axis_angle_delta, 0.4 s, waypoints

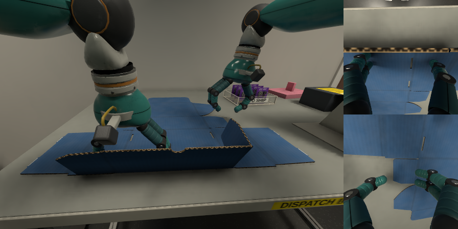R 587 -173 901, -2 17 -98, -16 97 17, 56, tips 0 -37 134, 12 36 136, -12 36 135. L 412 79 868, 11 -1 -99, 0 100 -1, 126, tips 0 72 146, 12 -71 146, -12 -70 147. Base. Head 0 25. Camera 199 0 1064, 91 0 -42, 0 -100 0

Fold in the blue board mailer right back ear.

right position: 1.3 0.5 -3.4; rotation: 0.12 0.10 -0.99 5.7; gripper: 5.5; thumb: 0.0 0.0 0.0; index: 0.0 0.0 -0.1; middle: 0.0 0.0 0.0
left position: -0.1 0.2 -1.2; rotation: 0.88 0.47 -0.06 0.5; gripper: 11.1; thumb: 0.0 -1.1 0.3; index: 0.0 1.3 0.4; middle: 0.0 0.0 0.0
head: -0.1 0.0
